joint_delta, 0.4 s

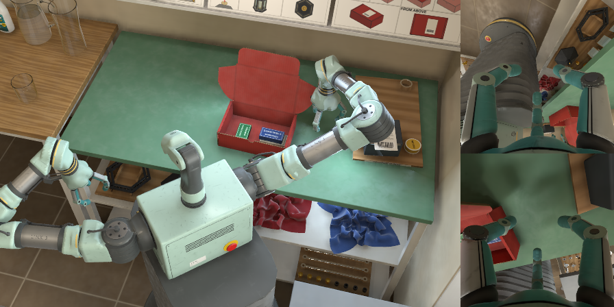R joints 33 133 -43 116 -88 86 -30, 207 -567 136, 2 -7 -100, -100 -1 -2, 76, tips 0 -46 146, 40 23 146, -39 23 146. L joints 88 62 -59 136 -105 118 46, 320 223 112, -1 -26 -97, 99 15 -5, 60, tips 0 38 147, 33 -19 146, -33 -19 146. Torso joints 180. Base. Camera -764 283 1553, 55 -28 -79, -47 -88 -1

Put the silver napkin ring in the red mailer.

R480467410240511528122502t500499500i501501500m499501500 L500499499500499501500499t500500500i500500500m501500501 B500500500
